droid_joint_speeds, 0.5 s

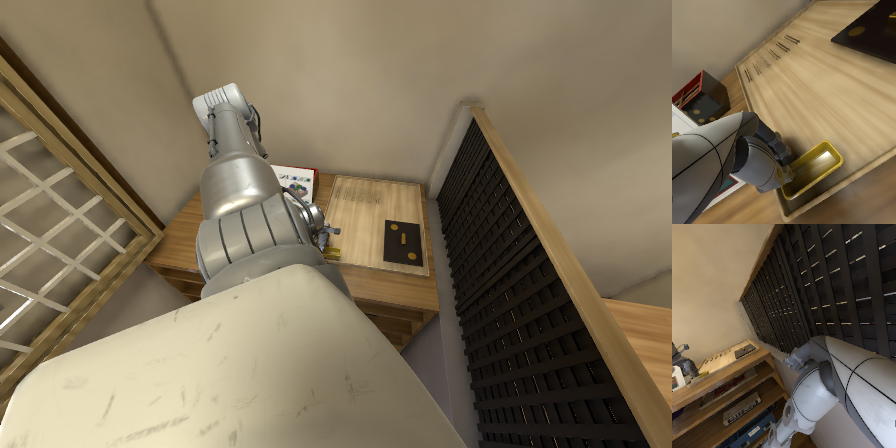R joints -60 5 10 138 91 -68 -27, 138 -165 125, 0 85 -52, 99 8 14, 104, tips 9 -10 133, 25 112 135, 6 113 135, -11 113 131. L joints 7 95 -83 115 -1 -39 145, 268 572 32, -14 -19 -97, -57 -78 24, 0, tips 17 -42 134, 25 -57 134, 6 -57 133, -11 -43 71. Torso joints 917. Base. Head 64 48. Camera 84 73 763, 29 60 -75, 90 -43 0

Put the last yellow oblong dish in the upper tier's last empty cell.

[0.00, 0.00, 0.00, 0.00, 0.00, 0.00, 0.00, 0.00, 0.000, 0.000, 0.000, 0.000, 0.000, 0.000, 0.000, 0.000, 0.000, 0.000, 0.000, 0.000, 0.00, 0.17, 0.02, 0.16, 0.05, 0.00, -0.02, 1.00, 0.000, 0.000, 0.000, 0.000, 0.000, 0.000, 0.000, 0.000, 0.000, 0.000, 0.000, 0.000, 0.000, 0.000, 0.000, 0.000, 0.00, 0.00]
